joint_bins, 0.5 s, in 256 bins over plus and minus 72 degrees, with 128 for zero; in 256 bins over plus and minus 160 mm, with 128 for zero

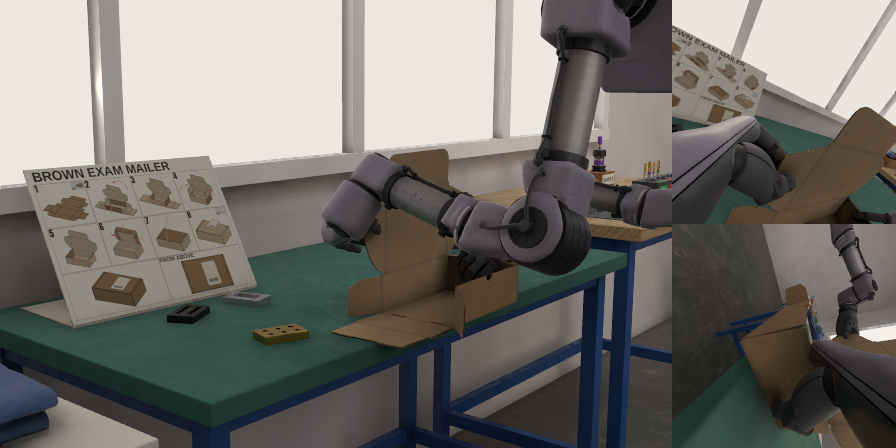R joints -11 -4 109 45 -73 -114, 414 -112 825, 60 15 -79, -13 99 9, 9, tips 18 37 122, 22 61 124, 5 61 123, -12 62 121, -31 63 109. L joints -7 20 112 75 -52 14, 462 159 964, 2 -90 -43, -100 2 -9, 1, tips 15 -38 124, 21 -55 125, 5 -54 125, -11 -52 121, -29 -51 109. Torso joints 529. Base. Camera -491 1353 1221, 65 -75 -16, -76 -65 0

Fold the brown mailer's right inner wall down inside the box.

128 128 128 128 128 128 52 127 121 130 128 131 129 128 131 129 128 131 128 127 132 128 128 128 128 128 128 128 66 128 137 129 129 119 128 128 118 128 127 116 128 126 118 128 128 128 128 128
